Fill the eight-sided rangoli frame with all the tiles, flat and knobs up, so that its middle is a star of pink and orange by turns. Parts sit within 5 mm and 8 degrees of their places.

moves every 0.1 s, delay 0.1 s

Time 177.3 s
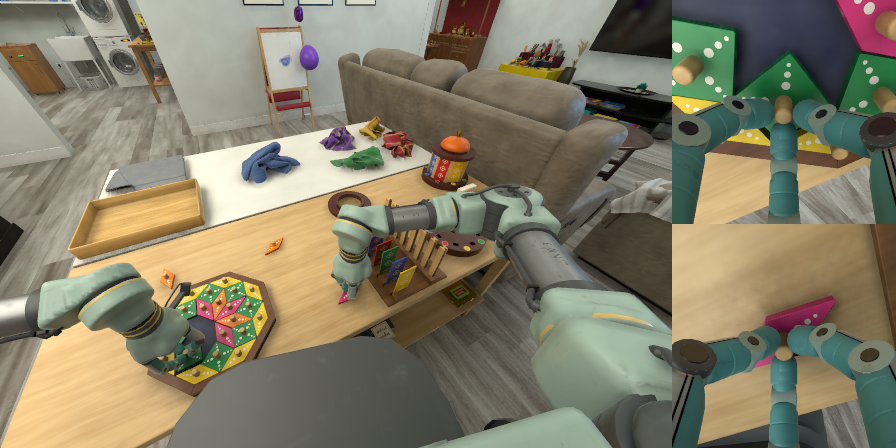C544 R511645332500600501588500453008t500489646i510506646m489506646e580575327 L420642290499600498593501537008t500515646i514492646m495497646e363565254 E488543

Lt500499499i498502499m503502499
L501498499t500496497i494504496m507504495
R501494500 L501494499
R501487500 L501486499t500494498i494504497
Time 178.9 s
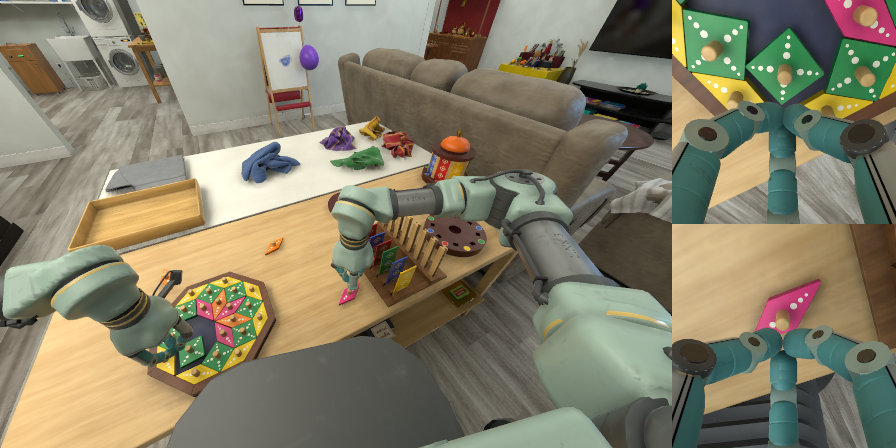C544 R511635332500600501588500453003t500490645i507504645m492505645e581568328 L420631290498600500593502536000t500508648i508496648m496496647e363559253 E488543

R501500499t500493500i507504500m494504500 L501499500t500496497i495503496m504504497
R500502498t500489500i510506500m491505500 L501502504500500499500t500501498i499500497m499501498
R500505498 L502505507t500508499i506496499m491497499
R500508497499500500500 L502509510t500511500i509494500m487494500
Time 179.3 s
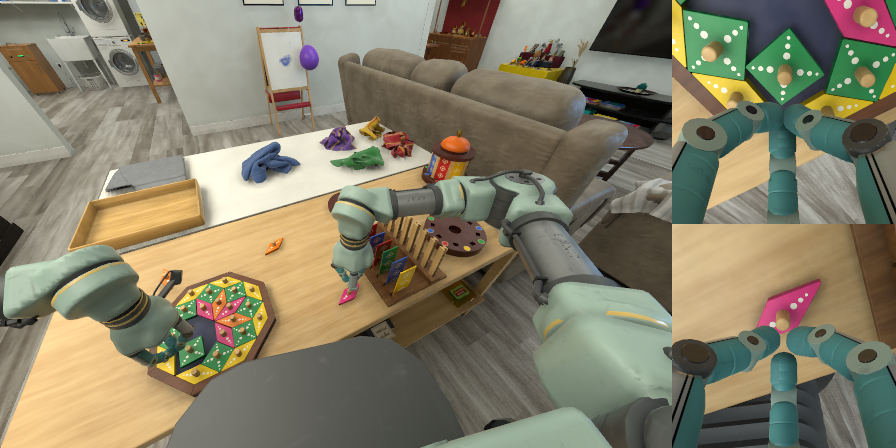C544 R511635332500600501589500453007t500488647i509505647m490506646e581569328 L420631290498600500593502536000t500508647i508496647m496496647e363559253 E488543

R500510497 L502512510500500499500
R500512498 L502514507500500499500
R500514498 L501516503m498498500
R501517499 L501518501
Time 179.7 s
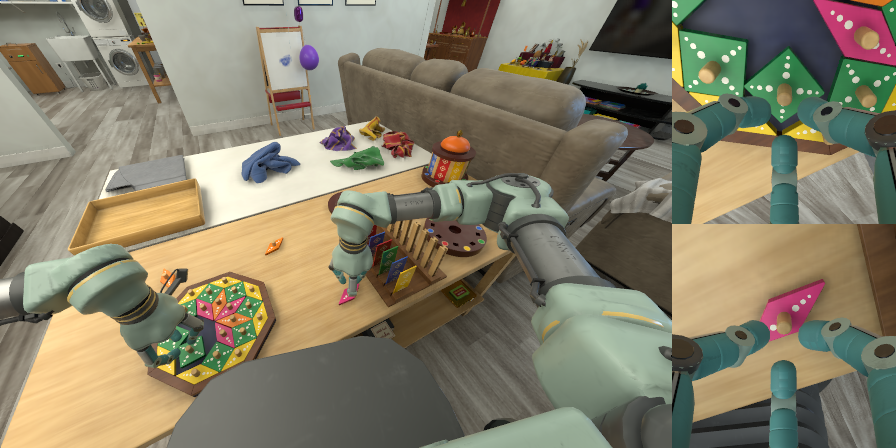C544 R511638331500600500589500453023t500481647i517510647m483509647e580571328 L420635293499600500593501536022t500519647i517491647m484491646e364561255 E488543

R501518499t500506500i495497500m504498500 L501519499t500494500i495502500m504502500
R501517499 L501517499
R501513499t500506500i495497500m504498500 L501514499t500494500i495503500m504502500
R501508499t500506500i494497500m505498500 Lt500494500i495503500m504503500
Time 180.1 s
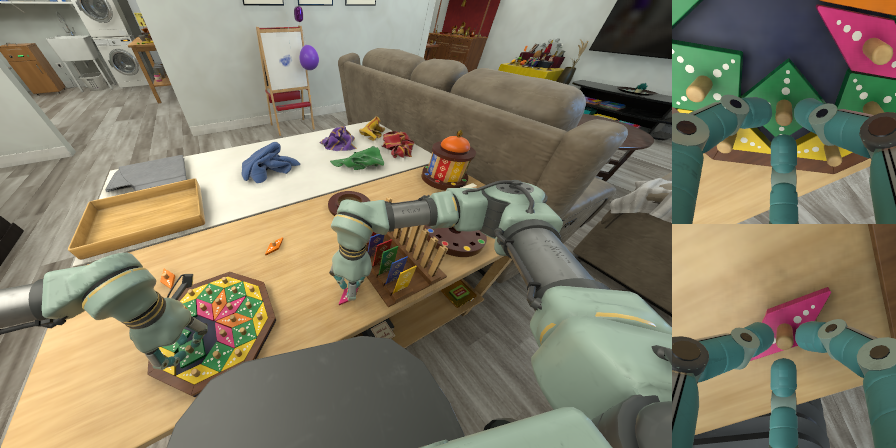C544 R511643331500600500588500453016t500485647i514508647m485508647e580574327 L420641294500600500593500536016t500515647i514492647m486492647e364564256 E488543

R500504499t500506500i495497500m504498500 L500504499t500494500i495503500m504503500
Rm502499500 L500501499t500498500i495503500m504503500
Rt500504497i495496496m505497497 Lt500497498i496502498m503502498
R501500499t500506496i490494494m509495495 Lt500493496i493504495m507504495
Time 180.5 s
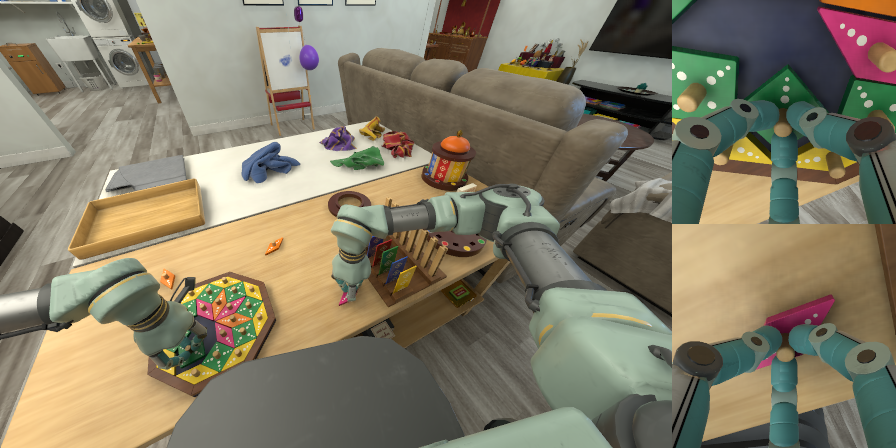C544 R511646331500600500588500453009t500490648i511506648m488507647e580575327 L420643294500600500593500536008t500511648i510494648m488493647e364566256 E488543

Li492505494m508504495
Ri491495495m508495496
Rm507495496 Li493504496
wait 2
R501495499 L501498497500504500500
R501491499 L501498494500507501500
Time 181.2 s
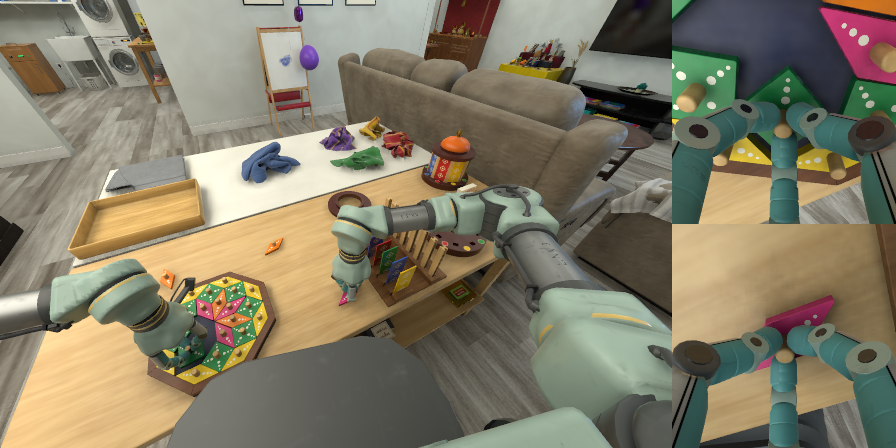C544 R511646331500600500589500453007t500490647i510506647m488507647e580576327 L420643294500600500593500536007t500511647i510494646m489494646e364566256 E488543

R500483499 L501498491
R500477499 L500498490
R500472499 L500498490
R501469499 L499499491t500495498i494503497m506503497
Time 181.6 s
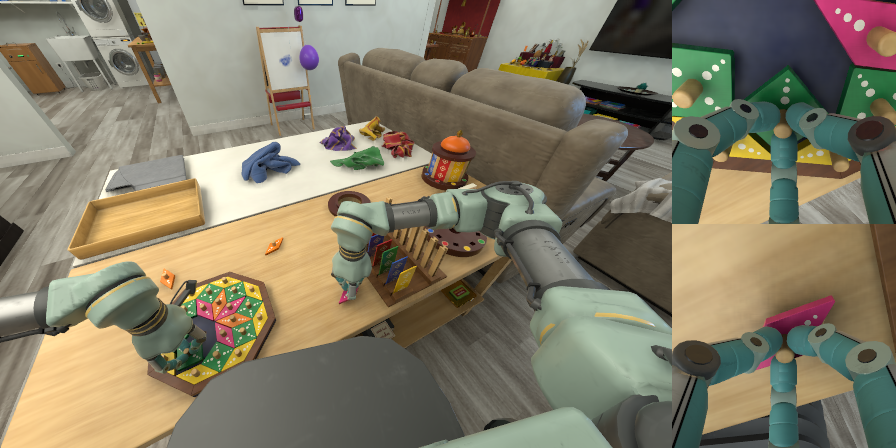C544 R511643331500600500588500453007t500490647i510506647m488506647e580573327 L420643292499600500595501531007t500510647i510494647m489494646e364565255 E488543

R501472499 Lt500498499i498501499m502501499
R501476500 L500500496t500501500i501500500m499500500
R501485500 Lt500502500i502499500m498499500
Ri491496495m508496496 Lt500503500i503499500m497498500
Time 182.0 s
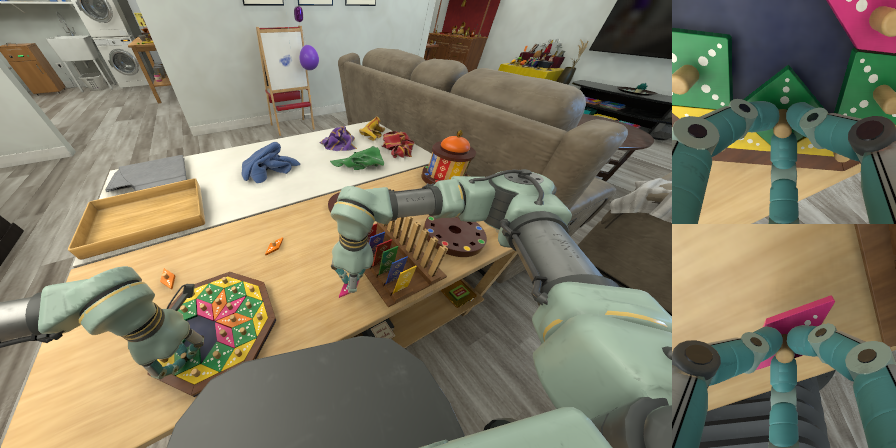C544 R511634331500600500588500453007t500490647i510506647m488506647e581568328 L420643290499600500595501530009t500511647i511494647m488493647e363565254 E488543

R501496499 Lt500503500i502498500
Lt500503500m499500500
Li501499500
hold
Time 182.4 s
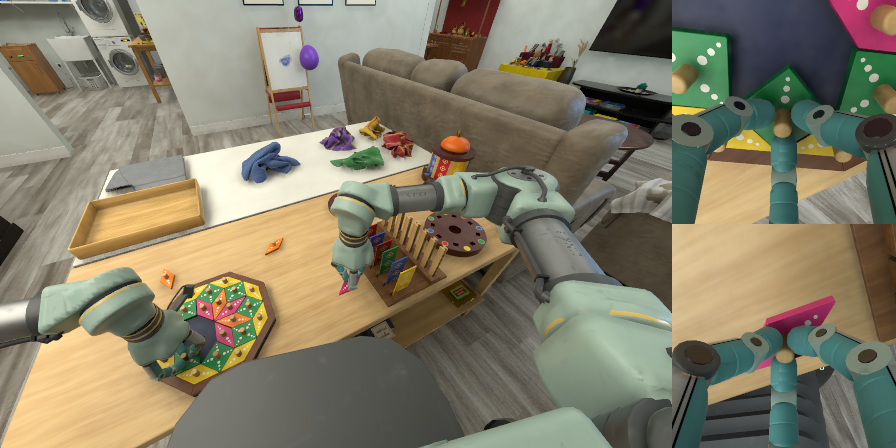C544 R511632331500600500589500453007t500490647i510506647m488507647e581567328 L420643290499600500595501530015t500515647i513492647m485492647e363565254 E488543

R499499499 L501498500
R493498498 L501493500
R484496496 L501486499
R471494494 L501474499
R460492492 L500466502t500503499i502499499m499499500
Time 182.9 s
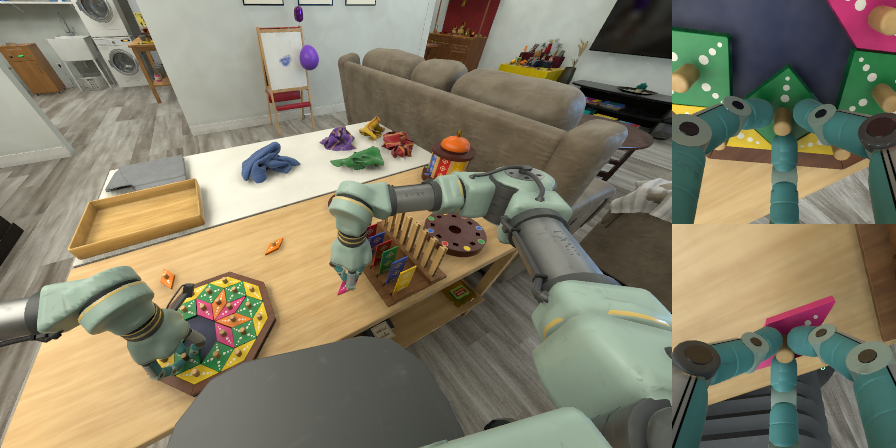C544 R509632331500600500588500453007t500490647i510506647m488507647e579567328 L420642290499600500595501530016t500516647i514492647m486492646e363565254 E488543

R453492491 L497467521500499500500
R450492490499501500500 L494475541500497500500t500502500i502499500
R449492490 L492484560500496500500m499499500
R449493490 L491489570500495500500
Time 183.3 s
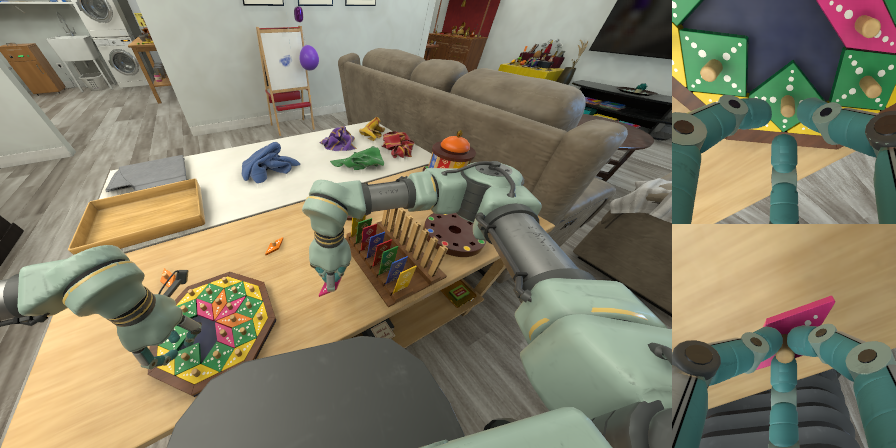C544 R496630329500600500588500453007t500490647i510506647m488507647e566566331 L419633294499600500595501531020t500518646i515491646m485491646e364560255 E488543

R449494490 L491492573500495500500
R449495489500500501500 L490493573500495500500
R449496489 L490495573501495500500
R449497489500500501500 L490496572501495500500
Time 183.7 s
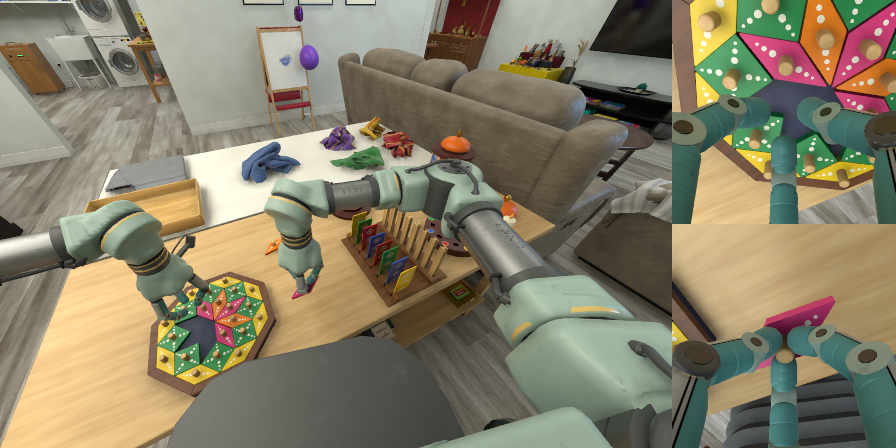C544 R481628326501600499588499453007t500490647i510506647m488507647e550566332 L416631316499600499593501536021t500518647i516490647m484491646e369558265 E488543

R449498490 L491498573501495500500
R448499490 L491500573501495500500
R448500490499501501500e449505487 L491502573501494500500
R450501490e450505485 L490503571501495500500
